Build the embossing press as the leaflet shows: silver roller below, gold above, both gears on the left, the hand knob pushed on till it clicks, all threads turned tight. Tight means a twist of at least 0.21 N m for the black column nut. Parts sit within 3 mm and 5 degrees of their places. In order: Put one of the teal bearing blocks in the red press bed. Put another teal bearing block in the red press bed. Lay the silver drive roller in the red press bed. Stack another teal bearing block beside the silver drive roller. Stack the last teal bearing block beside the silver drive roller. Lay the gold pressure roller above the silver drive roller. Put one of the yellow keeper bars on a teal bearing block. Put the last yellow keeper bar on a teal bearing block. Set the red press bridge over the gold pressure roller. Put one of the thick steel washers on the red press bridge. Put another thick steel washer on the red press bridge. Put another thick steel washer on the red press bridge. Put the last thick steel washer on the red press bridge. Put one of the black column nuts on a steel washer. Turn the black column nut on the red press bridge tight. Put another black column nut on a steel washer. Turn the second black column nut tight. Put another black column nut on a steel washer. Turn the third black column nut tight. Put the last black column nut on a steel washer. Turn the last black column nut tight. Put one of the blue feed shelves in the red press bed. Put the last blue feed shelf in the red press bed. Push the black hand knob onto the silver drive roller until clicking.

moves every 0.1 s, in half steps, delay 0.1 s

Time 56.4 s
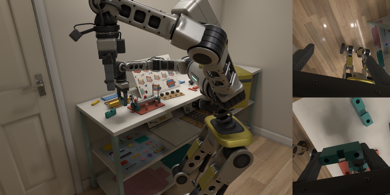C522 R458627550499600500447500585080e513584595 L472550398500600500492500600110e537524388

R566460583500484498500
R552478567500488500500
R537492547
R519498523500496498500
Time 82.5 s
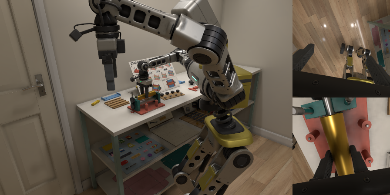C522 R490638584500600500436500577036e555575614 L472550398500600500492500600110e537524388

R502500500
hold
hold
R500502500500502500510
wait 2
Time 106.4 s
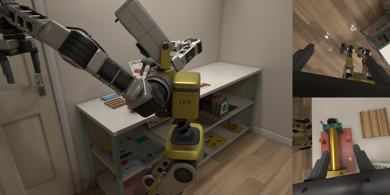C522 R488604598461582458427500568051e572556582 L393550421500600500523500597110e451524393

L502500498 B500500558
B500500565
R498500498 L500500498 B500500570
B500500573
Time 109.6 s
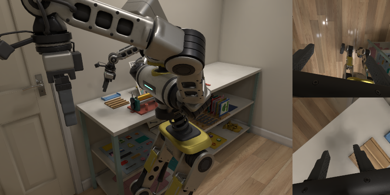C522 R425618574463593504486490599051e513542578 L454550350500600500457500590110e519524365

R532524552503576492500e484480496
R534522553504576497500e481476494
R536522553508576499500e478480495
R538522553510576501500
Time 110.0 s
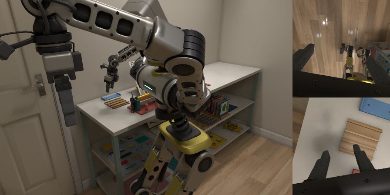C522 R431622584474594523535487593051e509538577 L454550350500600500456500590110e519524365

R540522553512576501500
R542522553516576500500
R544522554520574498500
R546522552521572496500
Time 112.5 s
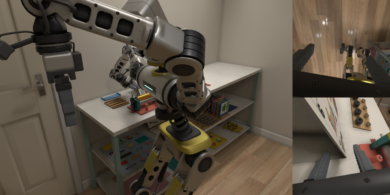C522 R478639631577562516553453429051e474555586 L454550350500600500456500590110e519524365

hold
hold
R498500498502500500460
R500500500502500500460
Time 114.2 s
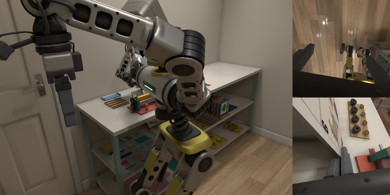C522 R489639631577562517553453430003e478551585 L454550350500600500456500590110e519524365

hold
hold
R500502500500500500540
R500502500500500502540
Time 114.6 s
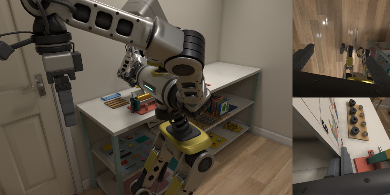C522 R491639631577562516553453430004e479550585 L454550350500600500456500590110e519524365

R502502500500500502533
hold
hold
hold
R496498498
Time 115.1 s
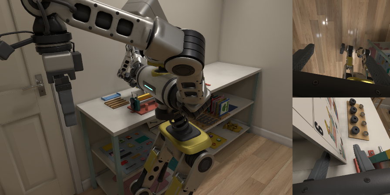C522 R491639631576563516554453430051e479550585 L454550350500600500456500590110e519524365

R485498490
R470500480e498500500
R457502471502500500500e494504501
R451502472504498500500e488506501
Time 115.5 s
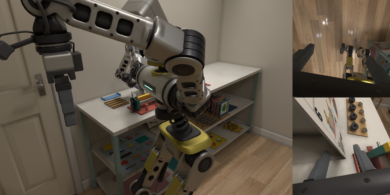C522 R486639628576563516554453430051e479550585 L454550350500600500457500590110e519524365

R441502491508490503500e484506500
R432502516513484508500e482508500
R431504540519478510500e482510500
R432506560525472513500e484514502
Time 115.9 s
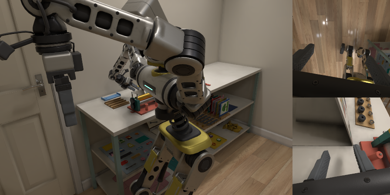C522 R473639628571564528562461431051e475551585 L454550350500600500456500590110e519524365

R444506576526470515500
R457508585524470515500
R471506591525470513500
R479506588523472513500
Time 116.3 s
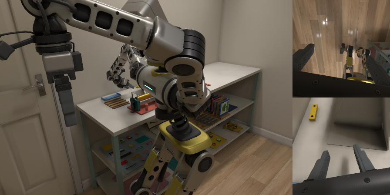C522 R461641645555563554579481441051e472554585 L454550350500600500456500590110e519524365

R490506577517478510500
R500506564513484508500
R509506556509488507500
R516506552507490505500
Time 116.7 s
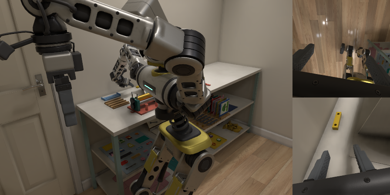C522 R459642661542559569588493452051e470557586 L454550350500600500456500590110e519524365

R520508549508494503500
R524508547506494503500
R525506545504494502500
R525506543504496502500
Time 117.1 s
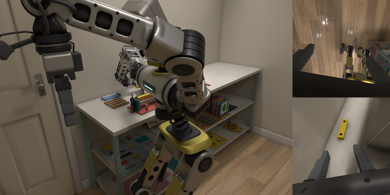C522 R463644670537557573590497456051e468561586 L454550350500600500456500590110e519524365

R523506539504496502500
R520504535
R510502519502498500500
hold
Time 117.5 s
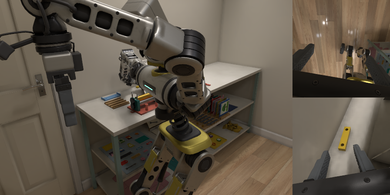C522 R469645680534556576591500459051e466566586 L454550350500600500456500590110e519524365

hold
hold
hold
R507510509
R516520516
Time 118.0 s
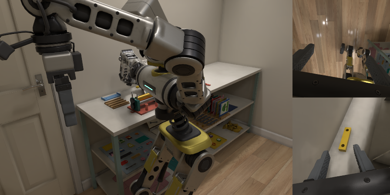C522 R469645680534555576591500459051e465567586 L454550350500600500456500590110e519524365

R518526518498500500500
R516524520
R510520519500500502500
R508518517
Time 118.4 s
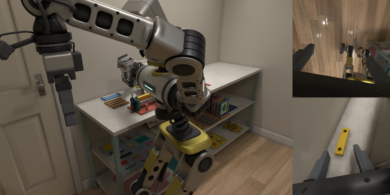C522 R472650684534556576591500459051e461575585 L454550350500600500456500590110e519524365

R510516515
R508518513
R505514509
hold
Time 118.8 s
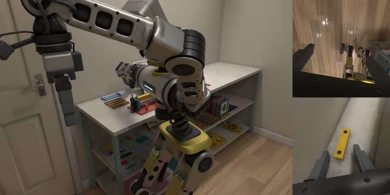C522 R474654687534556576591500459051e457587583 L454550350500600500456500590110e519524365

hold
R500500498500500500460
R500500500500500500460
R500500500500500500476
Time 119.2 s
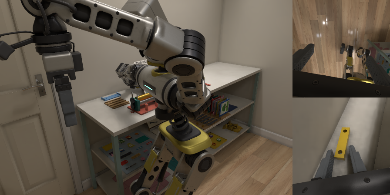C522 R474654688534556576591500459020e458589583 L454550350500600500456500590110e519524365

hold
hold
hold
R497490494
R494482487
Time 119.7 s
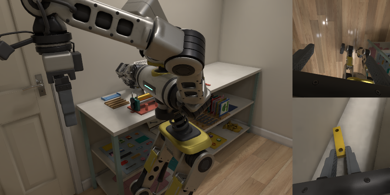C522 R474654688534556576591500459019e458589583 L454550350500600500456500590110e519524365

R494480481500502500500
R492484481
R488484480
R483480478
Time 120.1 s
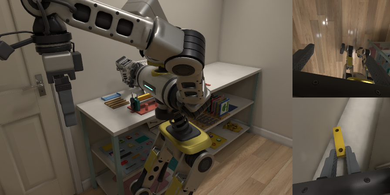C522 R473651684534556575591500458019e459577585 L454550350500600500456500590110e519524365

R476474469
R469472458
R464472449
R461476441
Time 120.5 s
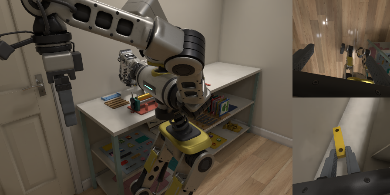C522 R467646677534556575591500458019e464565586 L454550350500600500456500590110e519524365

R458478432
R454480428
R455480426
R460482431
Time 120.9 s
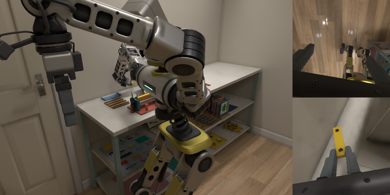C522 R459641664534556576591501459019e467554584 L454550350500600500456500590110e519524365

R471486444
R482492464
R492498483500500500500
hold
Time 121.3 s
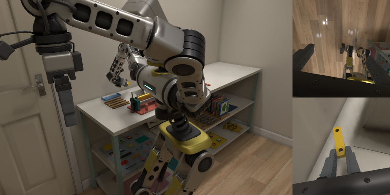C522 R451637650534556576591501459019e468549583 L454550350500600500456500590110e519524365

hold
hold
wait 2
R502502500
hold
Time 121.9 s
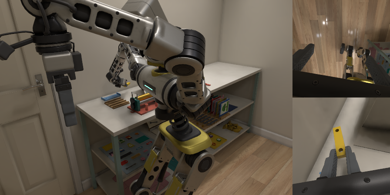C522 R450637649534556576591501459019e468549583 L454550350500600500456500590110e519524365

hold
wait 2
Re515508508
Re529516514
Re533518514
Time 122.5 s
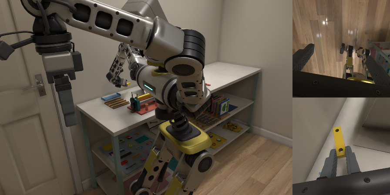C522 R451637649534556576591501459019e470550583 L454550350500600500456500590110e519524365

Re531518512
Re531520512
R502500500e531522512
Re531522510
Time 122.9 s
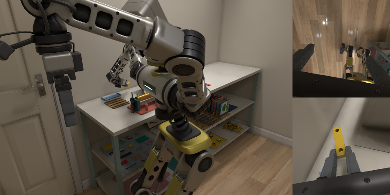C522 R451637649534556576591501459019e477554586 L454550350500600500456500590110e519524365

Re529526510
Re529530510
Re527528507
Re527532507
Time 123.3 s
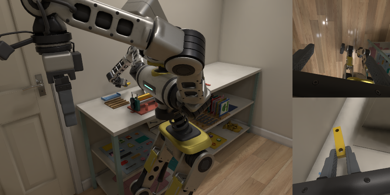C522 R451637649534556576591501459019e484559588 L454550350500600500456500590110e519524365

Re530532506
Re526536505
Re522528503
hold
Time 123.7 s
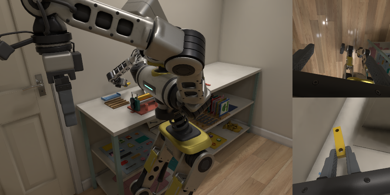C522 R451637649534556576591501459019e490567590 L454550350500600500456500590110e519524365

hold
hold
R492498481498496500500
R483496458496492501500
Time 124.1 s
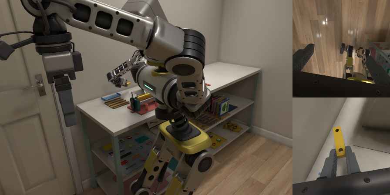C522 R451637649534556576591501459019e491568590 L454550350500600500456500590110e519524365

R472494430489488505500
R461494409481482506500e527496497
R455494394473478507500e529502497
R454494385467476508500
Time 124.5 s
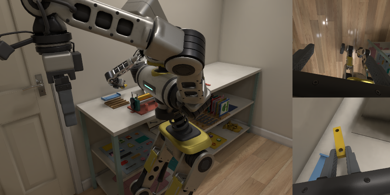C522 R445636635524563574595500468019e495567590 L454550350500600500456500590110e519524365

R452494379461472509500
R453494377457470507500
R453494377455468505500e506516501
R453492377455466503500e498522504
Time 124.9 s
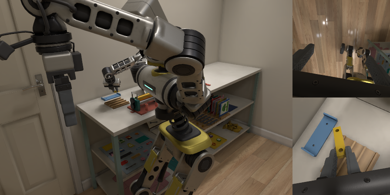C522 R435635608507583556599500488019e499567589 L454550350500600500456500590110e519524365

R453492375456466501500e481520504 Le500500500
R455492374458464497500e467520506
R455490376463462493500
R455488378468462494500
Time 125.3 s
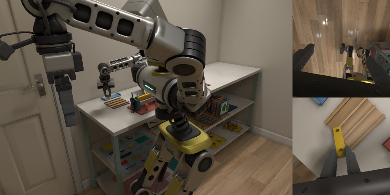C522 R426633581496596527599500515019e495572590 L454550350500600500456500590110e519524365

R456488380478462495500
R458488380488462497500
R458486384498462500500
R455486388506462503500
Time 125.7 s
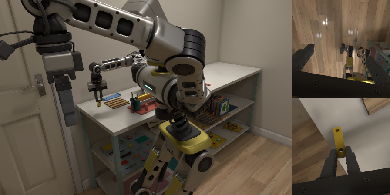C522 R417630558495599511592500539019e478573590 L454550350500600500456500590110e519524365

R453488389513462510500
R453486389518462514500
R453484391524464521500
R451484391527464527500
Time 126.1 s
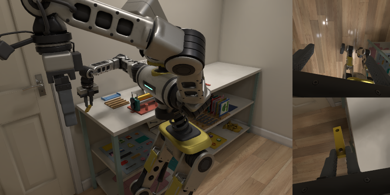C522 R407627530486598517574499567019e453575582 L454550350500600500456500590110e519524365

R449484391526464533500e392508410
R447482389526466535500e403500401
R447478389524468537500
R449480387521468539500
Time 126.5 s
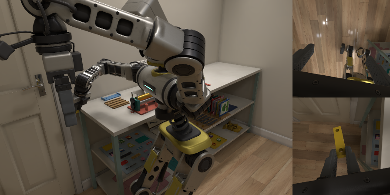C522 R395623506457586528554499584019e429577561 L454550350500600500456500590110e519524365

R450482385518470536500e445478392 Le500498500
R452482383514472534500e457448388
R453480389508474529500e473448396
R458482400505478521500e484470413
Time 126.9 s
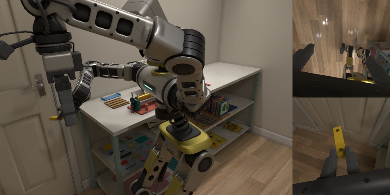C522 R385619480430566526534499594019e416572536 L454550350500600500456500590110e519524365

R469488424503484512500e491490440
R480494447501490506500
R489498474
R497500492500498502500
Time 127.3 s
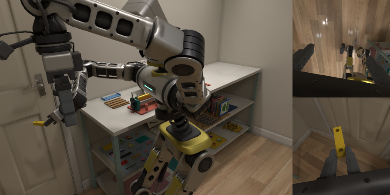C522 R378616462420557519522499597019e414568522 L454550350500600500456500590110e519524366

hold
hold
R500500502
hold
R498500502
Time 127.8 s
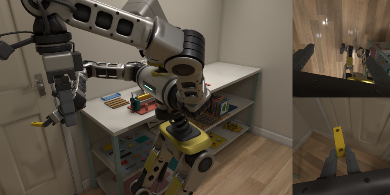C522 R378616461419556518521499598019e414569521 L454550350500600500456500590110e519524366

R498498502
hold
hold
hold
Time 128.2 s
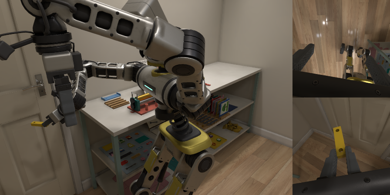C522 R377616461419556518522499598019e414569521 L454550350500600500456500590110e519524366

B498500497
B492500489
B482500477
R501498504 L501498504 B472501464
B464502453
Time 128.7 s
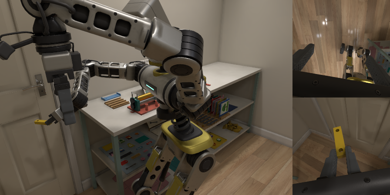C522 R379616466420556520524499597019e419569527 L453550353500600500459500591110e518524367

L500498502 B458502444
R502500502 B452502437
B448503431
B445504427
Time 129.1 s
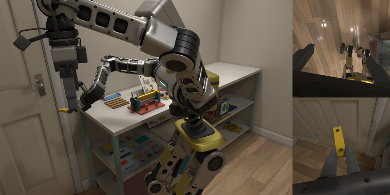C522 R399616499425556534541499591019e447569550 L451550374500600500475500597110e518524377

L500500500 B443504425
B443504426
B445504428
B449504432
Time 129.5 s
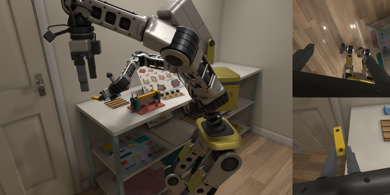C522 R432616535434556550560499580019e490569574 L455550402500600500498500600110e520524389

B454503438
B460502446
L500502498 B467501455
R498500498 B475501466
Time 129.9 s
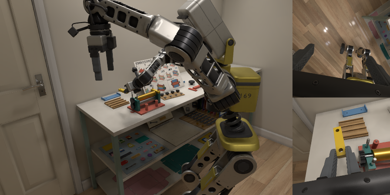C522 R466616559445556562574499567019e530569586 L463550423500600500517500598110e523524398

R496500498 B483501478
L496500498 B492500490
R496502498 L499500496
hold
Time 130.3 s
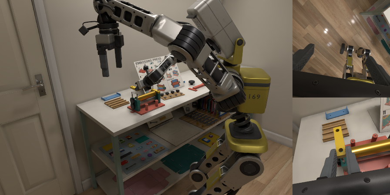C522 R480615565450556566579499561019e546569588 L467550431500600500525500597110e526524401

hold
hold
hold
hold
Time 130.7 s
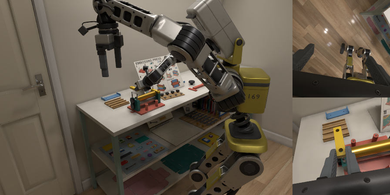C522 R479616565450556566579499561019e545569587 L467550430500600500525500597110e526524401

R498516498500498500500
R498528498
R498522498
hold
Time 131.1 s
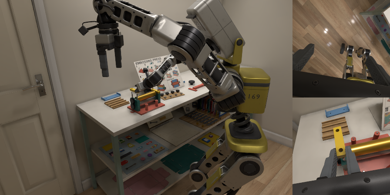C522 R479620565450556566579499562019e545570587 L467550430500600500525500597110e526524401

hold
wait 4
R498498498
hold
hold
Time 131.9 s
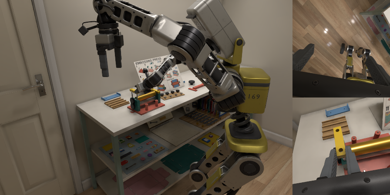C522 R479620564449556566579499562019e545571587 L467550430500600500525500597110e526524401

hold
R500502502
R500506502500498500500
R500510502
R502512500
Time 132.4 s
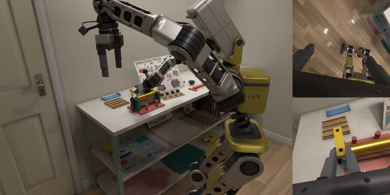C522 R479620565449556565578499562019e545571587 L467550430500600500525500597110e526524401

R500510500
R500510500
R500510500
R500510500
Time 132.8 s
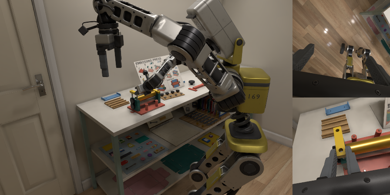C522 R479623565449556565578499562019e545572587 L467550430500600500525500597110e526524401

R500510500
R500512500
R500510500
R498506500500498500500
